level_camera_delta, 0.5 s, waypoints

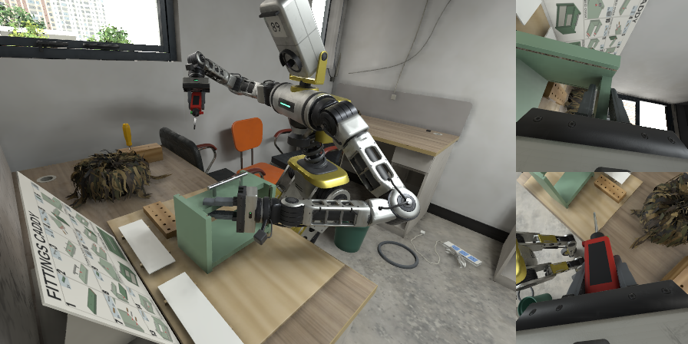R -248 232 1104, 8 84 -54, -99 2 -13, 42. L -103 364 541, -100 0 0, 0 -100 1, 24. Base. Camera 533, 3 43 90, 100 -6 0

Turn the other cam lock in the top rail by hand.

R500499500500500500490 L500500499500518500500 B500500500
